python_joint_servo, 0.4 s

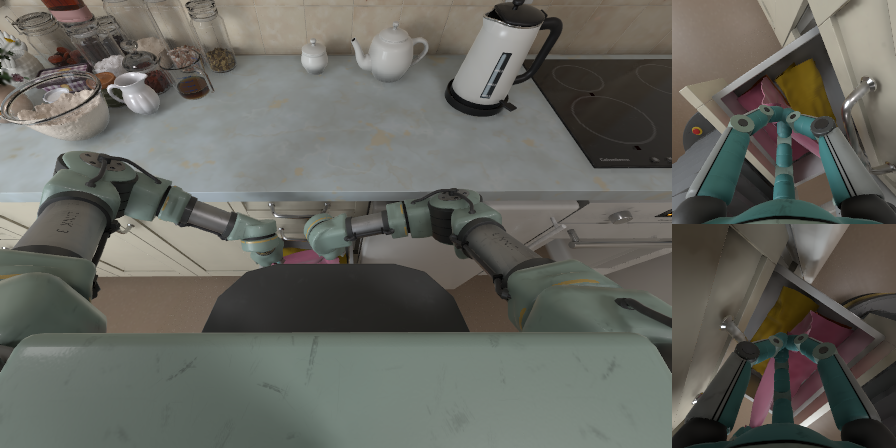R joints 56 7 -106 88 66 -93 -57, 425 9 648, 28 -8 -96, -96 -2 -28, 0, tips 0 -2 147, 2 7 146, -9 1 145. L joints 71 32 -128 109 -158 73 80, 389 201 659, 17 12 -98, 99 -2 17, 0, tips 0 3 147, 7 -4 147, -7 -3 146. Torso joints 368. Base. Head 0 60. Camera 93 1 1386, 50 0 -87, 0 -100 0
right.servo_j([0.975, 0.119, -1.849, 1.531, 1.154, -1.617, -0.993])
right.gripper.move(0.000)
right.move_thumb(0.000, -0.002, 0.147)
right.move_index(0.002, 0.007, 0.146)
right.move_middle(-0.009, 0.001, 0.145)
left.servo_j([1.244, 0.550, -2.233, 1.894, -2.758, 1.276, 1.400])
left.gripper.move(0.000)
left.move_thumb(0.000, 0.003, 0.147)
left.move_index(0.007, -0.004, 0.147)
left.move_middle(-0.007, -0.003, 0.146)
torso.move(0.368)
base.move(0.000, 0.000, 0.000)
head.move(-0.002, 1.046)

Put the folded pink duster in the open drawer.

right.servo_j([0.955, 0.114, -1.855, 1.498, 1.125, -1.589, -1.009])
right.gripper.move(0.053)
right.move_thumb(0.000, 0.032, 0.118)
right.move_index(-0.033, -0.019, 0.105)
right.move_middle(0.028, -0.016, 0.110)
left.servo_j([1.229, 0.545, -2.235, 1.876, -2.766, 1.271, 1.399])
left.gripper.move(0.053)
left.move_thumb(0.000, -0.030, 0.119)
left.move_index(-0.033, 0.018, 0.105)
left.move_middle(0.032, 0.019, 0.106)
